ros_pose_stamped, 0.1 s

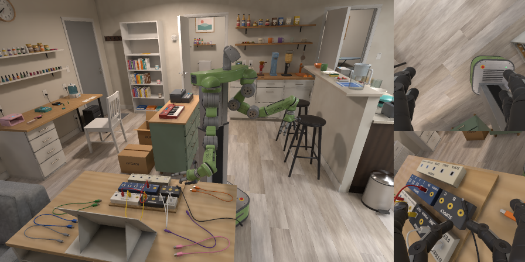R 255 -585 911, -73 -21 -65, 19 85 -49, 126, tips 18 -83 143, 18 82 143, -18 18 146, -18 -18 147. L 363 384 990, 0 0 -100, 0 -100 0, 126, tips 18 74 147, 18 -74 147, -18 -74 147, -18 74 147. Base. Camera 1202 -1173 1775, -73 54 -43, 61 79 -4
right_pose: {position: {x: 0.2548, y: -0.5845, z: 0.9109}, orientation: {x: -0.187, y: -0.889, z: 0.197, w: 0.369}}
right_gripper: {position: 0.1261}
right_thumb: {thumb_x: 0.0183, thumb_y: -0.0832, thumb_z: 0.1426}
right_index: {index_x: 0.0184, index_y: 0.0823, index_z: 0.1426}
right_middle: {middle_x: -0.0184, middle_y: 0.0179, middle_z: 0.1463}
right_ring: {ring_x: -0.0184, ring_y: -0.0179, ring_z: 0.1468}
left_pose: {position: {x: 0.3627, y: 0.3844, z: 0.9905}, orientation: {x: -1.000, y: 0.000, z: 0.001, w: 0.000}}
left_gripper: {position: 0.1261}
left_thumb: {thumb_x: 0.0184, thumb_y: 0.0740, thumb_z: 0.1466}
left_index: {index_x: 0.0184, index_y: -0.0741, index_z: 0.1465}
left_middle: {middle_x: -0.0184, middle_y: -0.0741, middle_z: 0.1465}
left_ring: {ring_x: -0.0184, ring_y: 0.0741, ring_z: 0.1465}
base: {forward: 0.0000, left: 0.0000, turn_left: 0.000}

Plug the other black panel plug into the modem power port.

right_pose: {position: {x: 0.2549, y: -0.5922, z: 0.9132}, orientation: {x: -0.120, y: -0.877, z: 0.130, w: 0.446}}
right_thumb: {thumb_x: 0.0183, thumb_y: -0.0833, thumb_z: 0.1425}
right_index: {index_x: 0.0184, index_y: 0.0821, index_z: 0.1425}
right_middle: {middle_x: -0.0184, middle_y: 0.0180, middle_z: 0.1463}
right_ring: {ring_x: -0.0184, ring_y: -0.0181, ring_z: 0.1469}
left_pose: {position: {x: 0.3628, y: 0.3845, z: 0.9904}, orientation: {x: -1.000, y: 0.000, z: 0.001, w: 0.000}}
base: {forward: -0.0001, left: -0.0001, turn_left: 0.000}
